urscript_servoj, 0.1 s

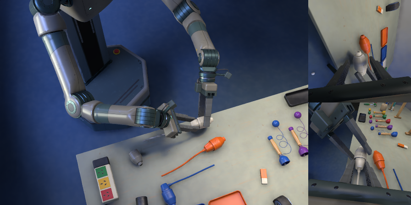R joints 50 26 -24 79 -112 77 -33, 805 -186 72, 43 61 -67, 82 -57 0, 34. L joints 63 0 -47 61 -126 62 -90, 827 -146 70, 40 -61 -68, 58 -41 71, 70. Torso joints 629. Camera 1126 -757 1385, -34 36 -87, 77 63 -4
servoj([0.8715, 0.4621, -0.4245, 1.3776, -1.9611, 1.3404, -0.5829]) # right
rq_move(188) # right
servoj([1.0966, 0.0022, -0.8227, 1.0733, -2.1904, 1.0901, -1.5705]) # left
rq_move(116) # left
set_torso([0.629])

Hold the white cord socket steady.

servoj([0.8708, 0.4625, -0.4236, 1.3785, -1.9599, 1.3399, -0.5834]) # right
rq_move(255) # right
servoj([1.0963, -0.0012, -0.8251, 1.0745, -2.1987, 1.0892, -1.5576]) # left
